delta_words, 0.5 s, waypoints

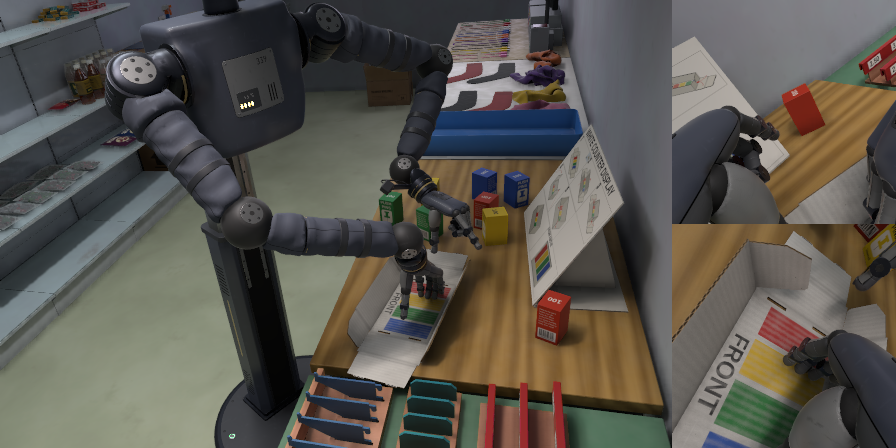R 83 798 1014, -12 98 -14, 50 18 85, 93, tips 15 -7 124, 21 101 125, 4 101 125, -13 102 122, -28 101 104. L 191 708 1088, 13 90 -41, -73 37 57, 73, tips 15 13 123, 16 -106 123, 6 -43 75, -10 -40 66, -21 -39 59. Base. Camera 825, -6 49 87, 99 12 0

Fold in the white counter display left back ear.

R left 5 down 19 near 5 tipnear 3 tipleft 3 open 2t500500500i500500500m496513500r500500500l500500500 L right 105 down 13 near 9 tipaway 7 tipleft 9 close 1t502499500i500500500m500500500r500500500l500500501 B500500500
